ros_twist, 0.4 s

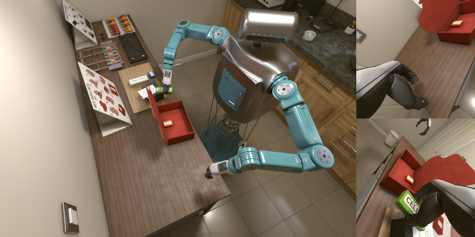R 425 -262 1008, 18 -12 -98, 54 84 0, 41, tips 16 19 124, 21 74 125, 4 75 125. L 463 361 1048, -13 6 -99, -90 42 14, 50, tips 15 -15 124, 21 -80 125, 4 -79 125. Base. Camera 746 509 1897, -26 -50 -83, -88 48 -1

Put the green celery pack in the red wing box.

right_twist: {linear: {x: -0.011, y: 0.240, z: -0.016}, angular: {x: 0.00, y: 0.01, z: 0.66}}
right_gripper: {position: 0.026}
right_thumb: {thumb_x: 0.000, thumb_y: 0.000, thumb_z: 0.000}
right_index: {index_x: 0.000, index_y: 0.000, index_z: 0.000}
right_middle: {middle_x: 0.000, middle_y: 0.000, middle_z: 0.000}
left_twist: {linear: {x: 0.000, y: 0.000, z: 0.000}, angular: {x: 0.00, y: 0.00, z: 0.00}}
left_gripper: {position: 0.050}
left_thumb: {thumb_x: 0.000, thumb_y: 0.000, thumb_z: 0.000}
left_index: {index_x: 0.000, index_y: 0.000, index_z: 0.000}
left_middle: {middle_x: 0.000, middle_y: 0.000, middle_z: 0.000}
cmd_vel: {linear: {x: 0.000, y: 0.000}, angular: {z: 0.000}}
